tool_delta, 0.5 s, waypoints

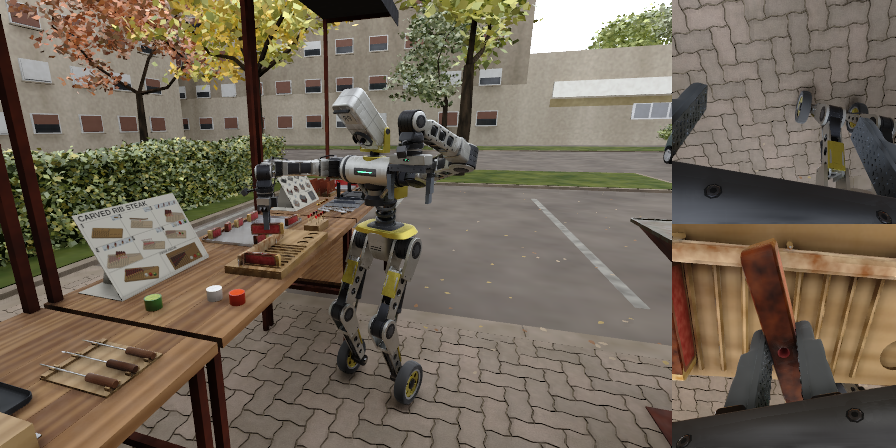R -276 371 1391, 1 100 1, -1 -1 100, 19. L 207 195 1031, 0 100 0, -76 0 65, 110. Base. Camera 518, 0 26 97, 100 1 0

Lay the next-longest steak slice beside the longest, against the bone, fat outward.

R493408539501500535497 L500500499500500500500 B500500500
